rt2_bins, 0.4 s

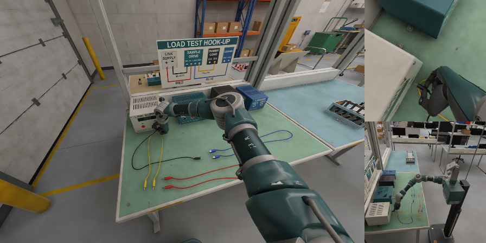R 700 -8 43, 27 69 -67, 9 -71 -70, 0, tips 19 36 106, 18 57 108, 7 46 62, -10 43 56, -22 41 51. Base. Head -16 42. Camera 135 -26 604, 71 -20 -67, -27 -96 0

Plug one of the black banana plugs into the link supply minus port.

0 129 127 129 128 127 128 253 128 128 128 128 128 128 128 128 128 128 128 128 128 128 128 128 128 128 128 128
